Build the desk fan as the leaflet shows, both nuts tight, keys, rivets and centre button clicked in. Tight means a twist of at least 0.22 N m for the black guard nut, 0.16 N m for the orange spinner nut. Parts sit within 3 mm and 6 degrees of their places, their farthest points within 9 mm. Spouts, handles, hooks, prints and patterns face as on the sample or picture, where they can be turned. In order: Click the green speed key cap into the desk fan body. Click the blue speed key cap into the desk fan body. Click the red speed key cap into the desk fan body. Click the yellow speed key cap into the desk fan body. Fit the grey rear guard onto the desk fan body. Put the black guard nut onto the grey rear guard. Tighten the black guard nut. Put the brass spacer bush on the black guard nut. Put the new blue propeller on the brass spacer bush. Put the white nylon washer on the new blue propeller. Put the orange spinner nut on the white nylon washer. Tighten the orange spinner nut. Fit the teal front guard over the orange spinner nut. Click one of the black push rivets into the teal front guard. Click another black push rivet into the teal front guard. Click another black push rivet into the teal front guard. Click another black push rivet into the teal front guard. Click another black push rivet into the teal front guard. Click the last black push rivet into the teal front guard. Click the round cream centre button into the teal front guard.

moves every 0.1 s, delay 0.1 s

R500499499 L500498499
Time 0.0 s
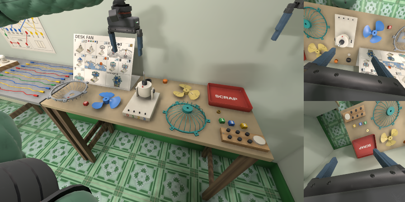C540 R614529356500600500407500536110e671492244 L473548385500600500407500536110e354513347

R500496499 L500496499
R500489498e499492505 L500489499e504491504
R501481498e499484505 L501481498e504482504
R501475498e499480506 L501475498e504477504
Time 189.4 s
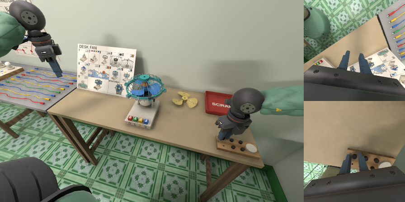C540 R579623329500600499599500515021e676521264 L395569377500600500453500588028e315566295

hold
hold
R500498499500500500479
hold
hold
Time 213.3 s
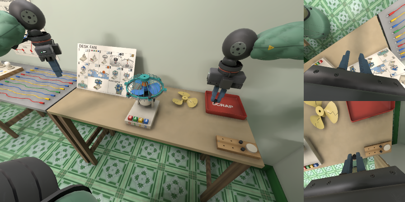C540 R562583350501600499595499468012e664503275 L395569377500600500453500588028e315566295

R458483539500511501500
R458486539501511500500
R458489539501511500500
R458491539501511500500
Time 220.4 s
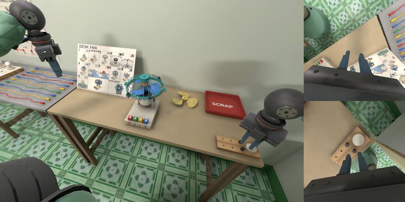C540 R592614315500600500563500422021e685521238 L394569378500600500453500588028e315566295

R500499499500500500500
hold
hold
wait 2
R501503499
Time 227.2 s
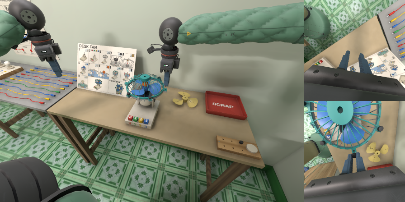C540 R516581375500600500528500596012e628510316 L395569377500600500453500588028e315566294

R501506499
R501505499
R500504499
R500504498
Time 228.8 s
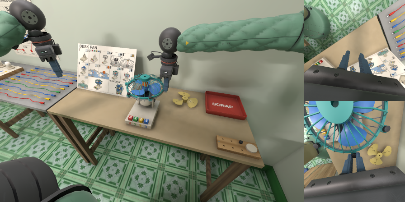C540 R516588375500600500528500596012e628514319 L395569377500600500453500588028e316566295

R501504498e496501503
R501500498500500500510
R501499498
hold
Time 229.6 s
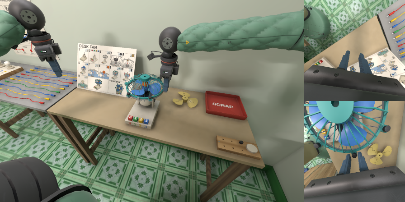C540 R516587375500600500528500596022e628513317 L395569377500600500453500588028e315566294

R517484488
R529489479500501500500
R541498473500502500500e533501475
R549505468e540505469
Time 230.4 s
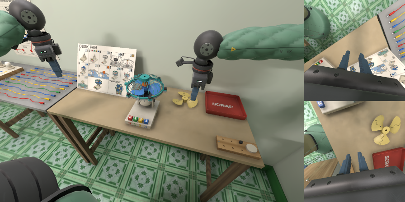C540 R547587355500600501531499595022e654513295 L395569377500600500453500588028e315566294

R548518468e534517460
R548520469500501499500e533519458
R548522468500502499500e532520455
R548523468e530522453
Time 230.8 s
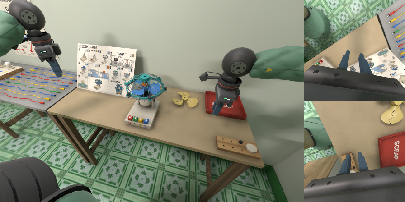C540 R568596341500600500533500594022e671520275 L395569377500600500453500588028e315566295

R546523470500501500500e526522453
R544524471500502500500e523520452
R537523475
R529520481
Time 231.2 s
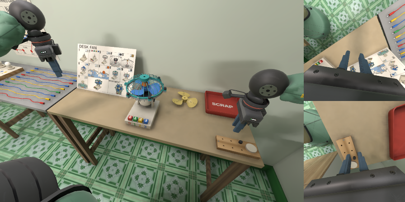C540 R588607328500600500536500593022e683529252 L395568377500600500453500588028e315566295

R518514488
R510510493
R504505497
R501501499500501500500
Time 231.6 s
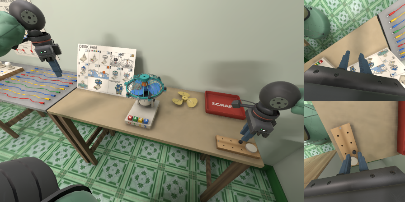C540 R595613324500600500536500593022e687535241 L394569378500600500453500588028e315566295

hold
hold
hold
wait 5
R500499499
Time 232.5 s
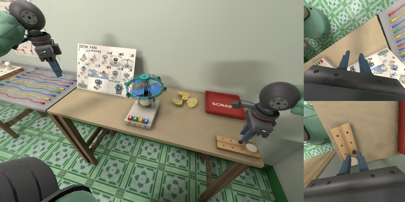C540 R595614324500600500536500593022e687535241 L395568377500600500453500588028e315566295

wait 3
R500504499
R500508498
R500511498
R501512498e498504507
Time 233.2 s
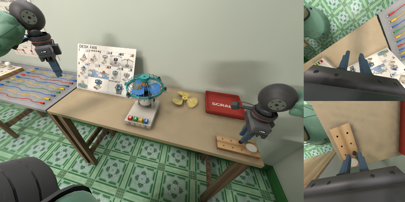C540 R594616324500600500536500593022e687536242 L395569377500600500453500588028e315566295

R501512499e498502507
R500510499
R500507499
R500503499
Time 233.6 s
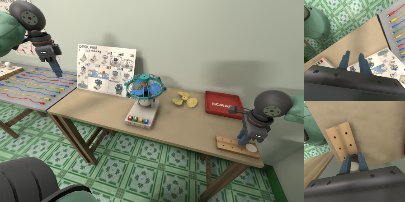C540 R594621324500600500536500593022e687538243 L395569377500600500453500588028e315566295

hold
R501500499
R501499499500500500478
hold
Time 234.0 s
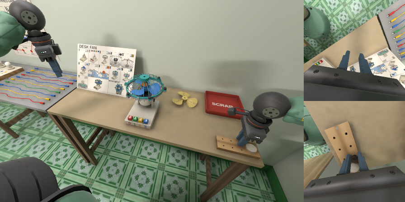C540 R594623324500600500536500593022e687539243 L395569377500600500453500588028e315566295

hold
hold
hold
hold
R500490499
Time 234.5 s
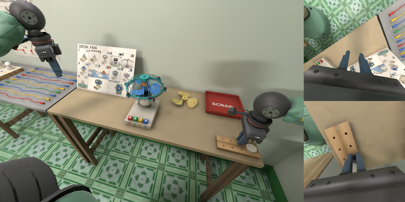C540 R594623324500600500536500593012e687539243 L395569377500600500453500588028e315566295

R500478499
R496464501
R491453504e494478508
R480450509500499500500e489471521
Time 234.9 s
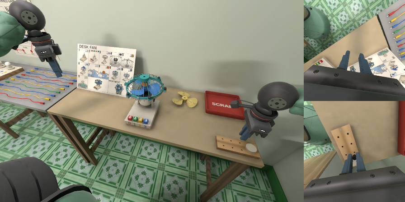C540 R593611325500600500536500593012e687535242 L394569377500600500453500588028e315566295

R469453515
R460457519
R456462521500499500500e474473550
R454467522e470474551
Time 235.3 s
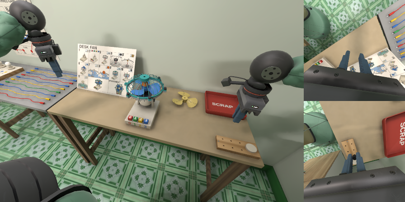C540 R578591332500600500535500594012e680523255 L395569378500600500453500588028e315566295

R452470523500499501500e467476551
R451473524500499501500e464479551
R449476525501499500500e462481550
R449479524501499500500e459484548
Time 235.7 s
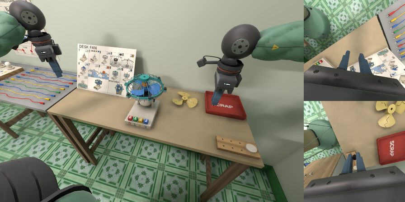C540 R557579343500600499534500594012e667511276 L395569377500600500453500588028e315566295

R448479525e456485547
R449482525500499501500e455487544
R447484526500498501500e451489544
R447486526
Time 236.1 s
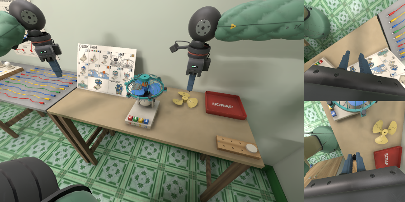C540 R534571355500600499532501595012e648503296 L395569377500600500453500588028e315566294

R447487525501499500500
R447489525
R447491526501499501500e446498534
R447494526e445500532
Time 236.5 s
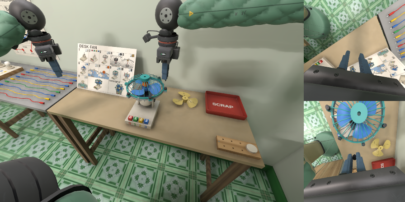C540 R510566367501600499531501595012e627499312 L395569377500600500453500588028e316566294

R446496526501499500500e443503531
R447500526501499500500e442507529
R447504527e440511528
R449511525501499501500e443514525
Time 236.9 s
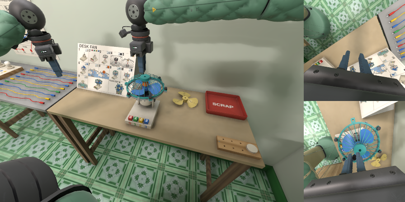C540 R486565379501600499530500596012e603499324 L395569377500600500453500588028e316566294

R452518523501498501500
R464524517
R478526511
R490521506
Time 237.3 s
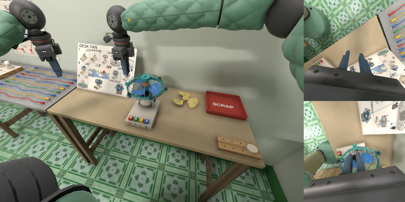C541 R467575388500600500528500596012e583505333 L396569376500600500453500588028e316566294

R497514501500500500500
R501506499
hold
hold
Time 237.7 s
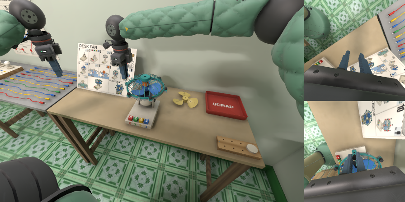C541 R465580390500600500528500596012e579509335 L396569376500600500453500588028e316565294

hold
hold
hold
R501498498
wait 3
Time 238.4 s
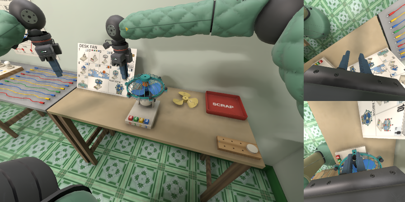C541 R466580389500600500528500596012e579509335 L396569376500600500453500588028e316566294

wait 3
R501502499
R500506499
R500507498
R501506498
R501505499
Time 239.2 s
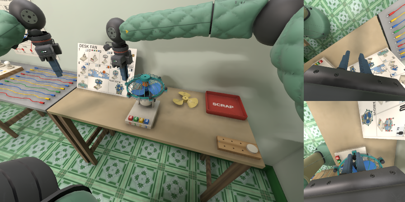C541 R465583389500600500528500596012e579510336 L396569377500600500453500588028e316566294

R501504499
R500503498
R500503498
hold
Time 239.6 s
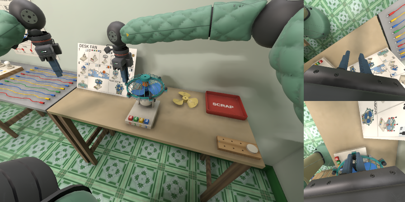C541 R466586389500600500528500596012e579511336 L396569376500600500453500588028e316566294

hold
hold
hold
R501503499
R501507499
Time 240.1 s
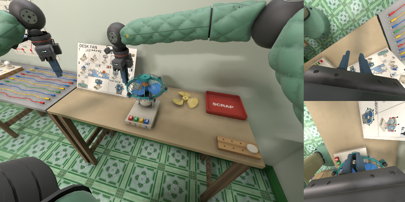C541 R465586389500600500528500596012e579512336 L396569376500600500453500588028e316566294

R501508499
R501509499
R501510499
hold
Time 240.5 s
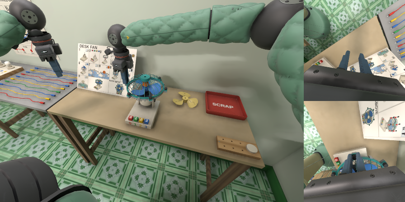C540 R465588390500600500528500596012e579513337 L396569377500600500453500588028e316566295

R501509499
hold
R501508499
R501504499
R501500499500500500510
R501499499500500500509
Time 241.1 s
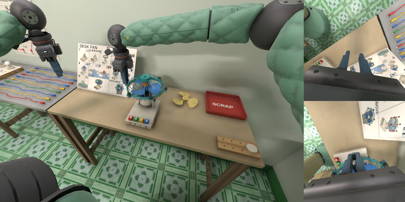C540 R465588390500600499528500596012e579513337 L396569377500600500453500588028e316565295

hold
hold
R501496497
R501488497
